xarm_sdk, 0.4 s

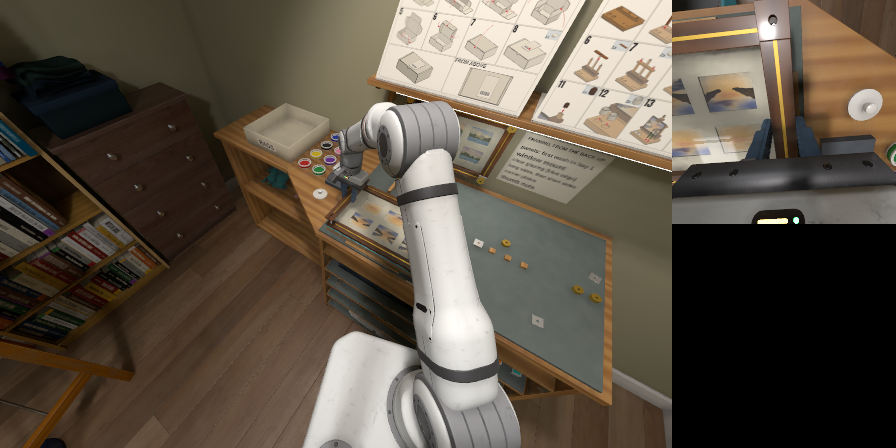R 605 315 898, 0 0 -100, 31 95 0, 29. Base. Camera -4 173 1526, 59 19 -78, 30 -95 0
arm.set_servo_cartesian([604.6, 314.9, 898.1, 180.0, -0.1, 162.2])
arm.set_gripper_position(225)
base.move(0.0, 0.0, 0.0)

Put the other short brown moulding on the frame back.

arm.set_servo_cartesian([605.2, 314.3, 887.7, 180.0, -0.1, 162.2])
arm.set_gripper_position(163)
base.move(0.1, 0.0, 0.0)
